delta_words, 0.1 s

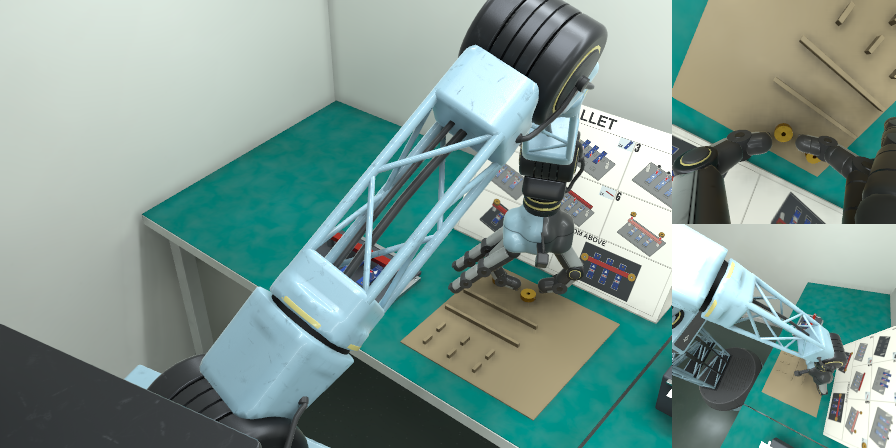R 271 995 1095, -4 100 0, -98 -4 18, 27, tips 0 -26 157, 30 125 157, 0 24 160, -30 123 158. Camera 1022, -4 61 79, 100 6 0

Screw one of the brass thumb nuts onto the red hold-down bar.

R left 2 down 5 away 2 ccw 1t500500500i500500500m500500500r500502498
